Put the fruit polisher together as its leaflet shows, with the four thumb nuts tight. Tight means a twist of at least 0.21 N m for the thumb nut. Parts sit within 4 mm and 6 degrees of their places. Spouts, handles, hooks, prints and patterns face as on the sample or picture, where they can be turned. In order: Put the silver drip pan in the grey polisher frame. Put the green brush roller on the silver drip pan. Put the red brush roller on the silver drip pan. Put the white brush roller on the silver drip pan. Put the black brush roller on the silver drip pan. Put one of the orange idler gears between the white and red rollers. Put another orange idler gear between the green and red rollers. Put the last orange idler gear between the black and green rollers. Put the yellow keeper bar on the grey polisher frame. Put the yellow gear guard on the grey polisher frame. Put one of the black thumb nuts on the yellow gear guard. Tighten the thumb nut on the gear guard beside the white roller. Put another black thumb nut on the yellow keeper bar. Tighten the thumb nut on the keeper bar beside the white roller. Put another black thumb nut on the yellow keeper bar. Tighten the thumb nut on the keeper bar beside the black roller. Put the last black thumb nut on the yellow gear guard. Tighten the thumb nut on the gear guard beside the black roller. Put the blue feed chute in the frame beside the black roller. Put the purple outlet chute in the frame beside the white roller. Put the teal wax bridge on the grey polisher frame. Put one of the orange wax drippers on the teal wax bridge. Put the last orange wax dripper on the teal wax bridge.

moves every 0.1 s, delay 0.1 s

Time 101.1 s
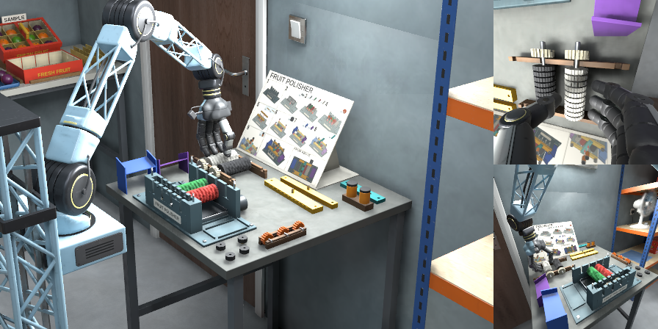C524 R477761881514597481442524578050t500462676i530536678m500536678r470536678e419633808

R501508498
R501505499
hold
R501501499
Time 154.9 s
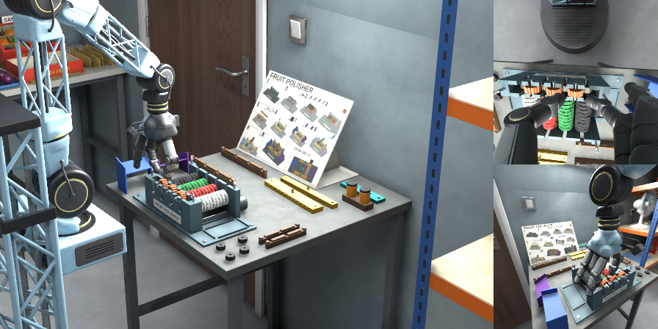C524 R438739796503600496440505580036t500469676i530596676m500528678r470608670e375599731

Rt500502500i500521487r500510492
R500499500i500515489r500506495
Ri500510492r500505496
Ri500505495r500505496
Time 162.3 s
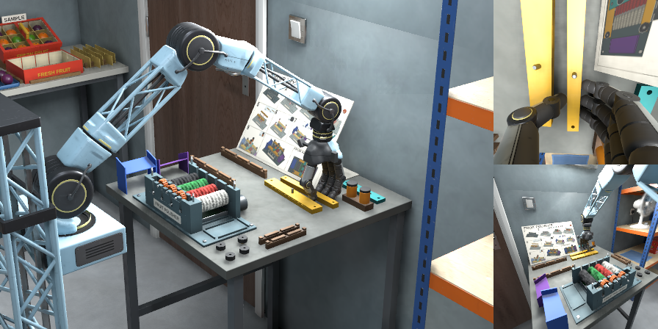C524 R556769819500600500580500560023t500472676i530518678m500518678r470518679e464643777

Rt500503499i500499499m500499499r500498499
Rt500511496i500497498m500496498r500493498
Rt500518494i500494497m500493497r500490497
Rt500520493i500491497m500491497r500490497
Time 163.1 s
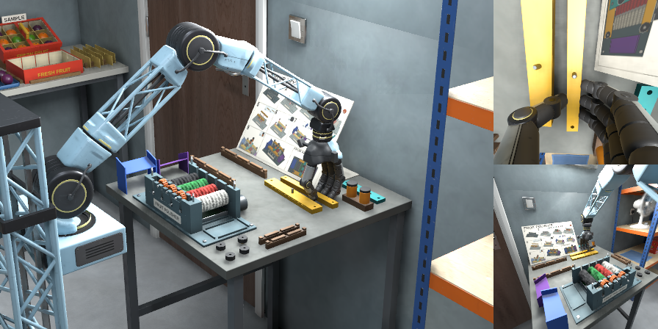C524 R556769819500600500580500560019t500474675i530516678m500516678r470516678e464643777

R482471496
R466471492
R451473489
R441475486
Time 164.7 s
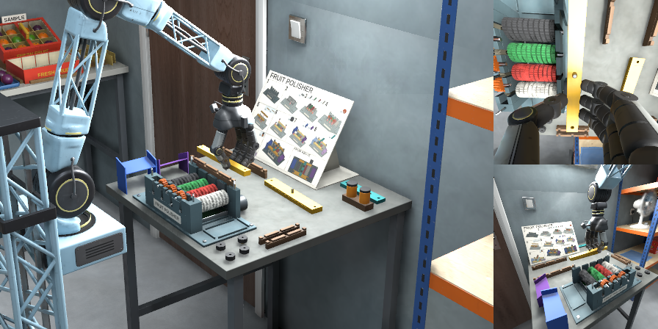C524 R489735802501600500580499560018t500474675i530516678m500516678r470516678e407603750

hold
hold
hold
hold
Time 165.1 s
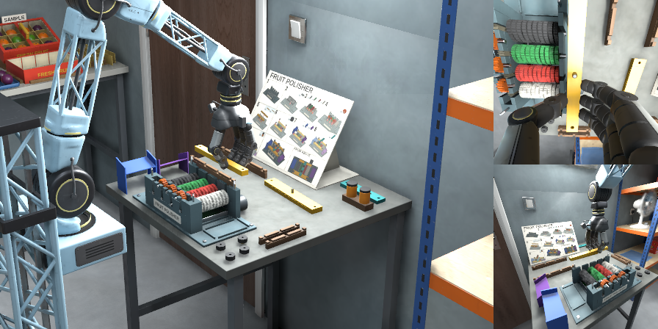C524 R488735802500600500580500560018t500474675i530516678m500516678r470516678e407603749

R494500496501500501500
R489501492502500501500
R485501490502499501500
R487502491502499501500
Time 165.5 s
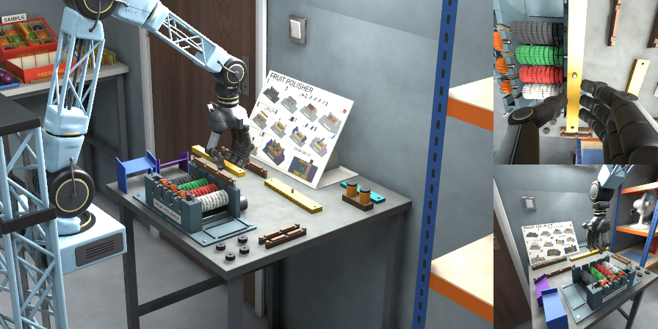C524 R486735800500600501580500560018t500474675i530516678m500516678r470516678e405602748

R490502494
R495502496
R498501498
hold
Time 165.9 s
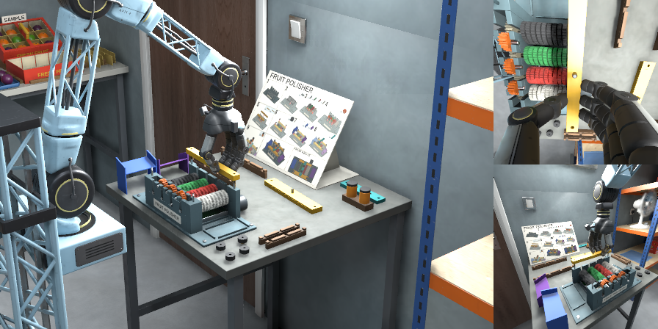C524 R482736797499600502580499560018t500474675i530516678m500516678r470516678e402602746

hold
R500499500501500500500t500517494r500489496
hold
hold
R500501500
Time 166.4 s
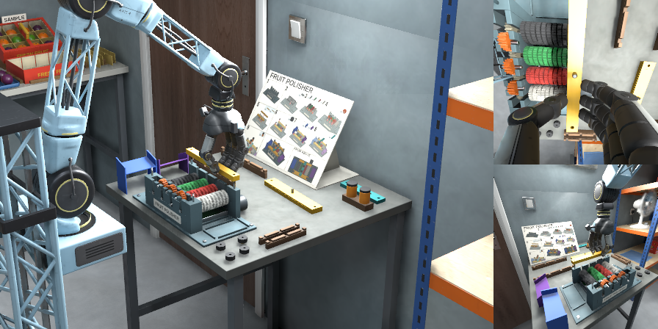C524 R482737797499600503580499560018t500474675i530516678m500516678r470516678e402601746

R500503500
R500505500
R500505500
R499505500
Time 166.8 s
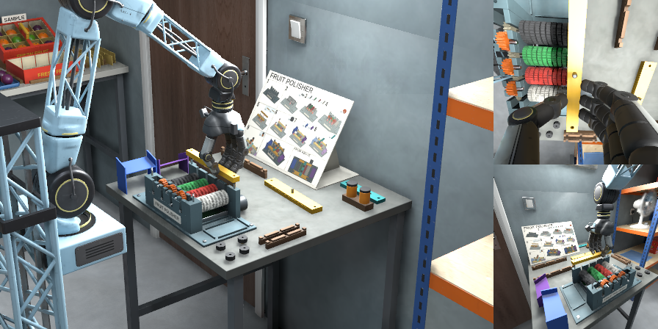C524 R482738797499600503580499560018t500474675i530516678m500516678r470516678e403602746

R499505500
R500505500
R500506500
R500506500
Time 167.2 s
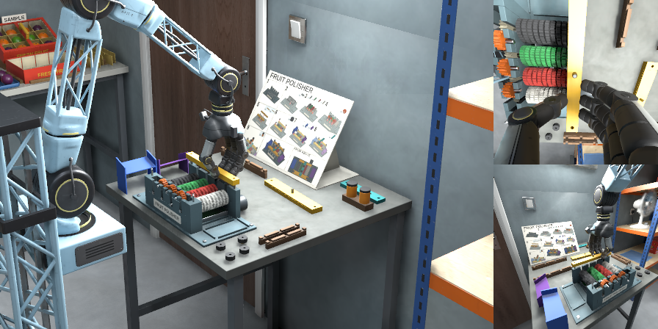C524 R482740797499600503580499560018t500474675i530516678m500516678r470516678e404602747

R500499500
hold
hold
hold
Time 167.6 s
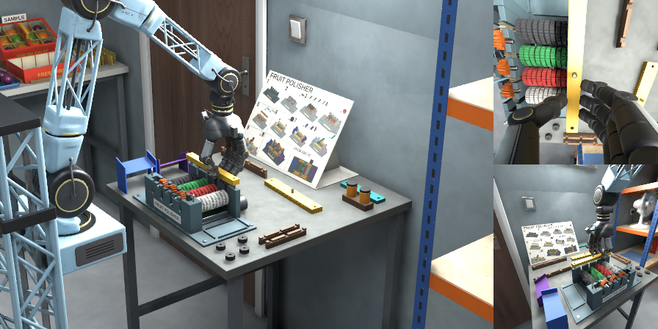C524 R482740797499600503580499560018t500474675i530516678m500516678r470516678e404602747

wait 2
R500500500
R500503500500500500500
R500505500
R500499500
hold
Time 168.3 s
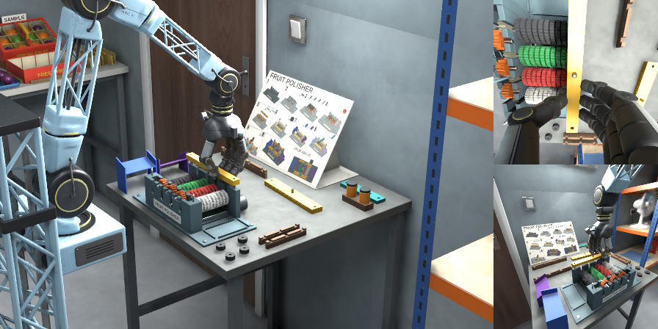C524 R482740797499600503580499560018t500474675i530516678m500516678r470515678e404602747

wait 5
R500501500
R500504500
R500506500
R499508499
R500499500
R500499500t500518493i500491497m500491497r500491497
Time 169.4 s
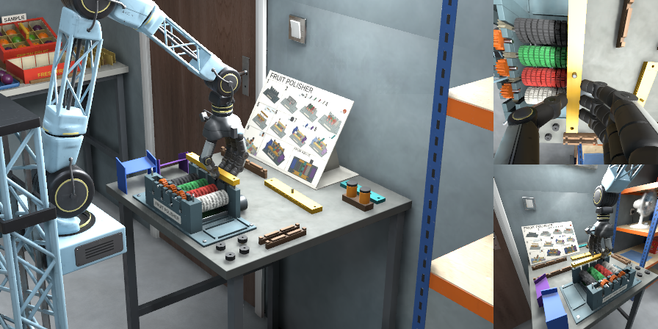C524 R482741798500600503580499560018t500474675i530515678m500515677r470515677e404602747

hold
hold
hold
hold
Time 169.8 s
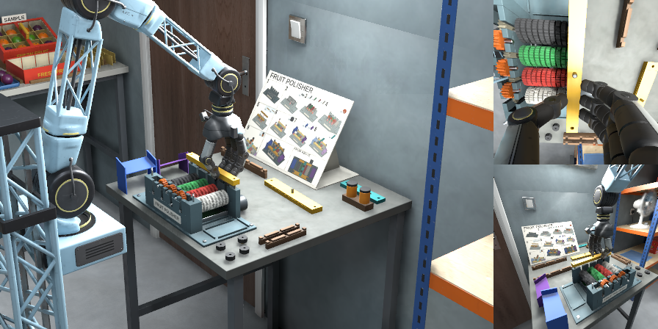C524 R482740798499600503580499560018t500474675i530516678m500516678r470516678e404602747

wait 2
R500499499
hold
R500500499
R500502500
R500504500
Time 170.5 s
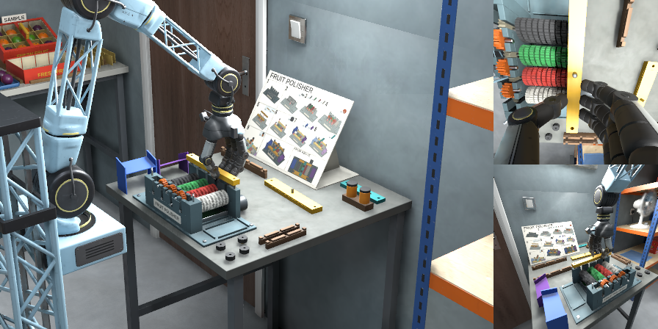C524 R482741797499600503580499560018t500474675i530516678m500516678r470516678e404602747

R500506500
R500506500
R500507500
R500505500
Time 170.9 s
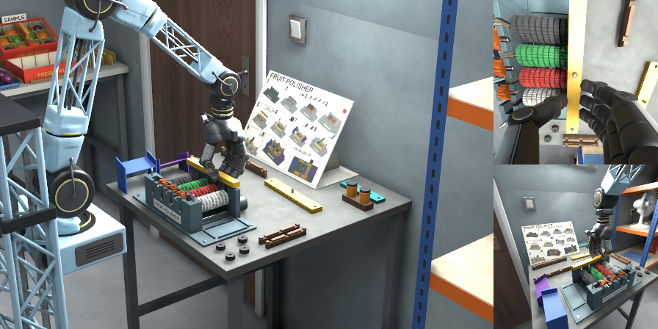C524 R482743797499600503580499560018t500474675i530516678m500516678r470516678e405602748

R500505500
R500505500
R499504500
R500499500
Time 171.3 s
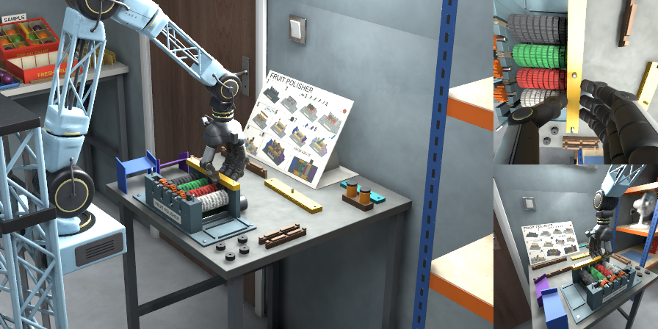C524 R482745797499600503580499560018t500474675i530515678m500516678r470516678e406603748

hold
hold
hold
hold
hold
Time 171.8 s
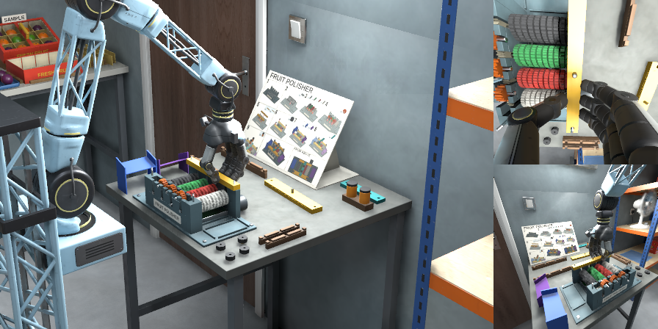C524 R482744797499600503580499560018t500474675i530516678m500516678r470516678e406603748

R499500500t500511497i500494498m500494498r500493498
Rt500502500i500499500m500499500r500499500
Rt500499500i500501500m500501500r500501500
hold
Rt500500499i500501500m500501500r500501500
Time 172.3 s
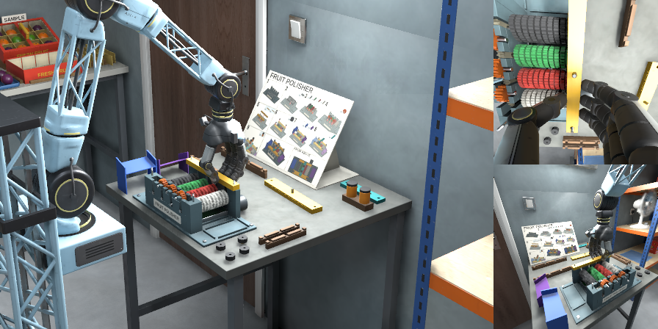C524 R482744797499600503580499560022t500472676i530517678m500517678r470517678e406603748

Rt500500499i500501500m500501500r500501500
Rt500496500i500504500m500504500r500504500
Rt500491500i500511500m500511500r500510500
Rt500488500i500515500m500515500r500515500
Rt500489500i500514500m500514500r500514500
Rt500494500
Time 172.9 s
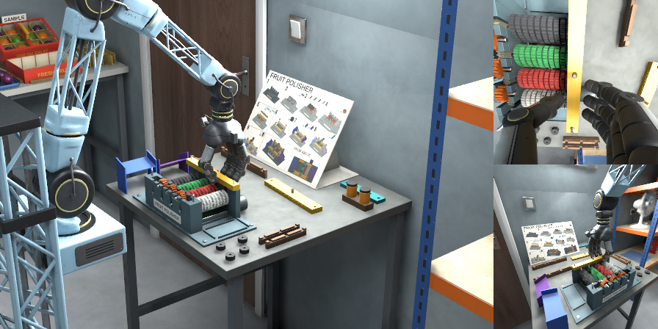C524 R482744797499600503580499560038t500465676i530526678m500527678r470526679e406603748

Rt500498500
R500498500t500501501
R500492500t500502501
R500484499t500503500
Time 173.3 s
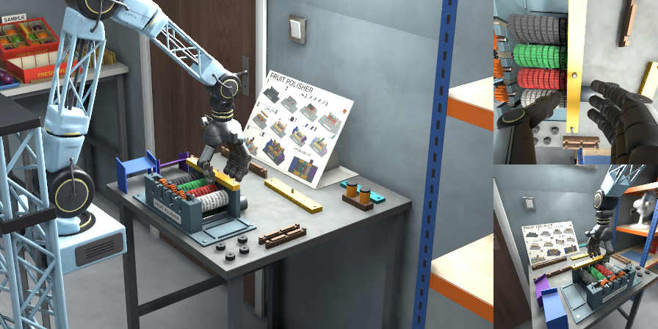C524 R482744797499600503580499560052t500460676i530535678m500535678r470535679e406603748

R500476499
R503475500
R511482504499500500500
R521495509499501500500
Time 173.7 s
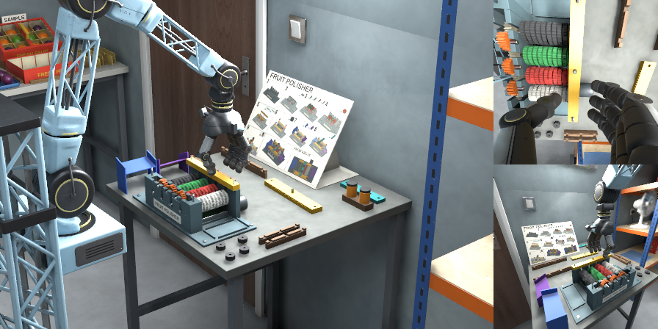C524 R482736797499600503580499560050t500462676i530535678m500535678r470535679e402601745

R532510514499501500500
R540521518499501500500
R547528520499501499500
R550530522499502499500
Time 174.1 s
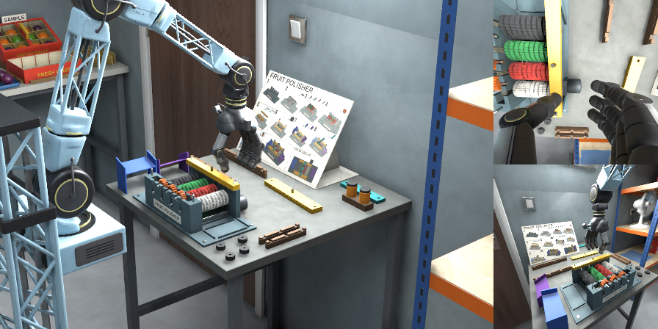C524 R494738802499600501580500559050t500462676i530535678m500535678r470535679e412605752

R551531522
R551531523500501499500
R550530522500501499500
R546527520500502498500
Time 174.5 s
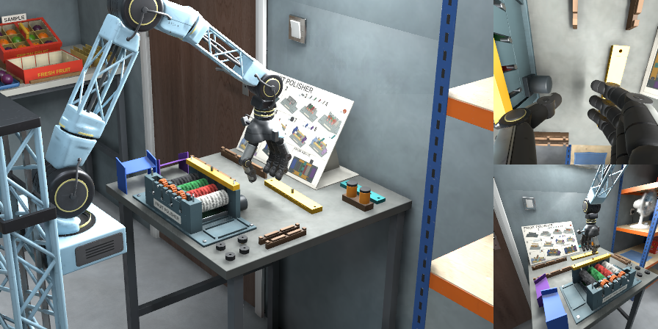C524 R514750812499600500582501558050t500462676i530535678m500535678r470535679e432615765

R540524517
R531518514500501498500
R521512510
R513507506500500499500
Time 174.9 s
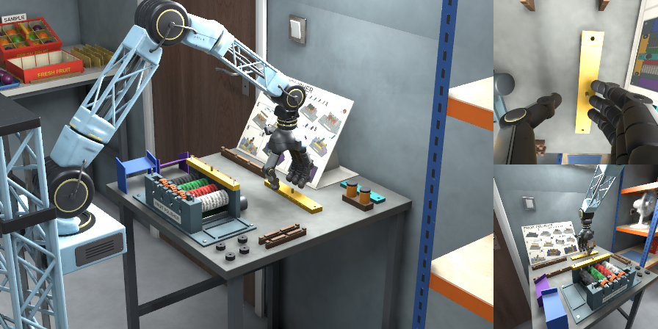C524 R531760819500600499583501556050t500462676i530535678m500535678r470535679e446627774

R507504503
R505503502
hold
hold
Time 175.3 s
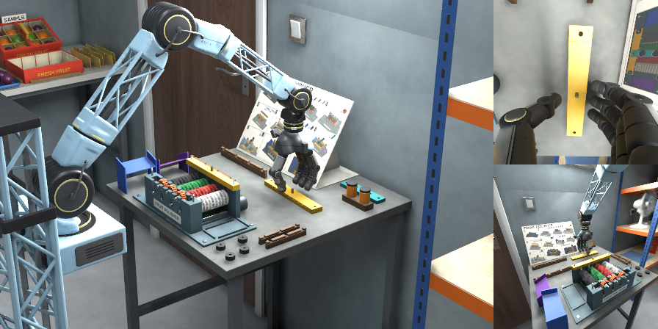C524 R535763821500600499583500556050t500462676i530535678m500535678r470535679e449630776

hold
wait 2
R500500500
R500503500
R500505500
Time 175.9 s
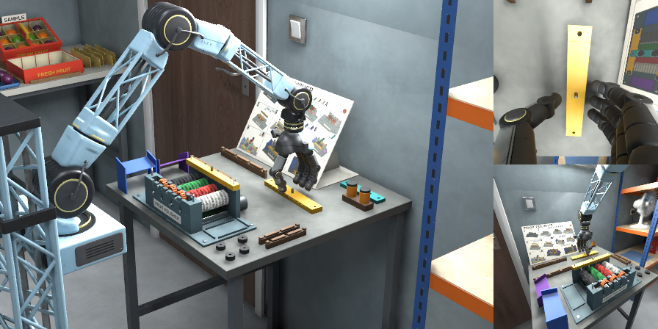C524 R535763821501600500583500556050t500462676i530535678m500535678r470535679e449630776

R500507500
R500506500
R500506500
R500506500
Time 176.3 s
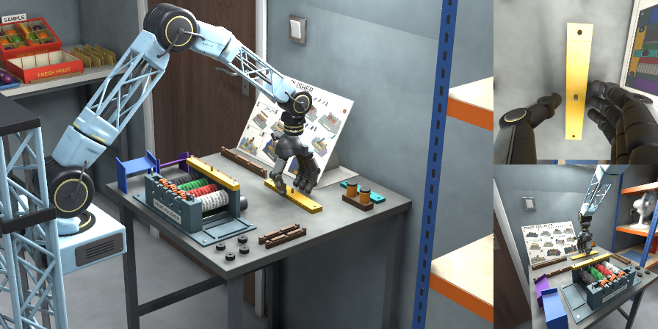C524 R535765821501600500583500556050t500462676i530535678m500535678r470535679e450631776

R500506500
R500506500
R500506500
R500506500
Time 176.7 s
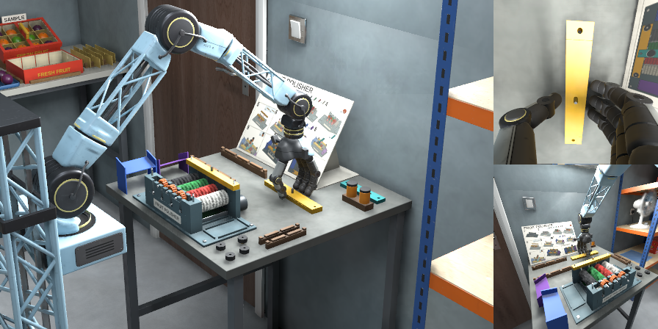C524 R535768821500600499583500556050t500462676i530535678m500535678r470535679e451632777

R500505500
R500505500
R499506499
R500500500
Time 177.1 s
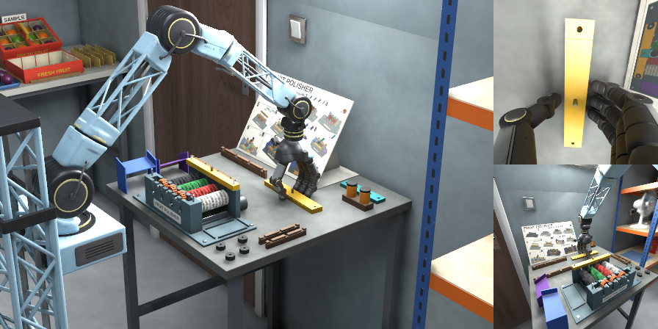C524 R535769821501600500583499556049t500462676i530535678m500535678r470535678e452632777

Ri500501500
R500500500
hold
hold
hold
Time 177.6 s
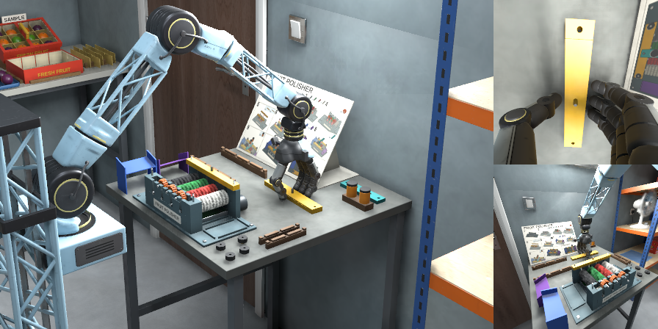C524 R535769821501600500583500556050t500462676i530536678m500535678r470535678e452632777

Rt500502500i500499500m500498500r500497499
Rt500505500i500496500m500495500r500494499
Rr500495500
Rt500504500i500496500m500495500r500496500
Rt500504500i500496500m500495500r500496500
Rt500504500i500496500m500495500r500495500
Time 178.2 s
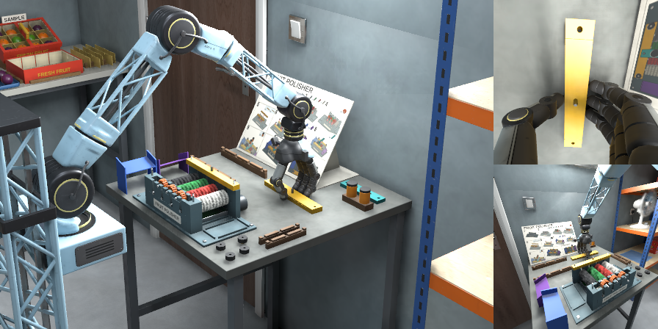C524 R535769821501600500583500556040t500467676i530532678m500531678r470530678e452632777

Rt500501500i500496500m500499500
Rt500499500i500496500m500501500r500501500
Ri500500501m500501500
Rt500508498i500498500m500496499r500496499
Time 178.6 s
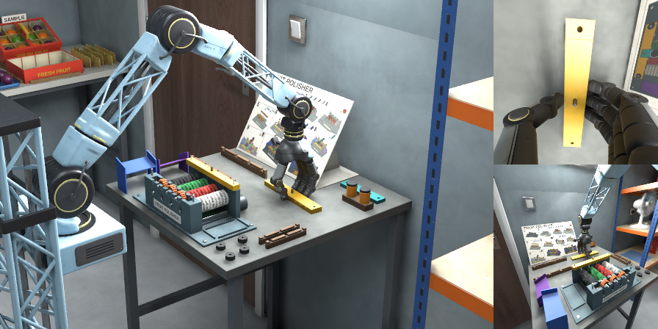C524 R535769821501600500583500556039t500467676i530528678m500529678r470528678e452632777

Rt500516495i500494498m500491498r500491498
Rt500521493i500491497m500489497r500489497
R499499500500500501500t500519494
R499493500m500490497r500490497
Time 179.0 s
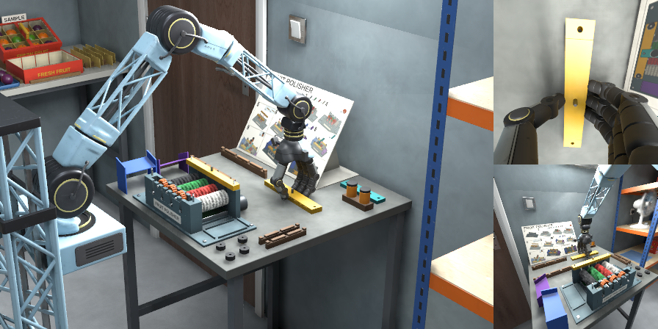C524 R535769821501600500583500556035t500470675i530528678m500528678r470527678e452632777

R500484500
R501471500
R498463499
R488461495
